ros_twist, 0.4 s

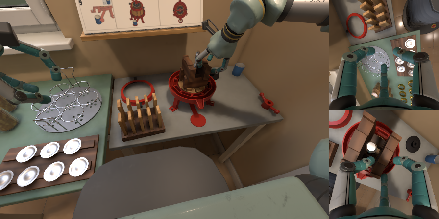R 539 -283 217, 41 4 -91, 2 -100 -4, 49, tips 0 -33 147, 28 16 147, -28 16 147. L 366 204 328, 21 -24 -95, -96 -25 -15, 48, tips 0 32 146, 28 -16 147, -28 -16 147. Base. Head -11 51. Camera 100 -15 523, 61 -12 -78, -19 -98 0

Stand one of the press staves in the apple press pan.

right_twist: {linear: {x: -0.006, y: -0.004, z: 0.019}, angular: {x: 0.00, y: 0.00, z: 0.00}}
right_gripper: {position: 0.048}
right_thumb: {thumb_x: 0.000, thumb_y: 0.000, thumb_z: 0.000}
right_index: {index_x: 0.000, index_y: 0.000, index_z: 0.000}
right_middle: {middle_x: 0.000, middle_y: 0.000, middle_z: 0.000}
left_twist: {linear: {x: -0.001, y: 0.000, z: 0.000}, angular: {x: 0.00, y: 0.00, z: 0.00}}
left_gripper: {position: 0.048}
left_thumb: {thumb_x: 0.000, thumb_y: 0.000, thumb_z: 0.000}
left_index: {index_x: 0.000, index_y: 0.000, index_z: 0.000}
left_middle: {middle_x: 0.000, middle_y: 0.000, middle_z: 0.000}
cmd_vel: {linear: {x: 0.000, y: 0.000}, angular: {z: 0.000}}
head: {pan: 0.00, tilt: 0.00}
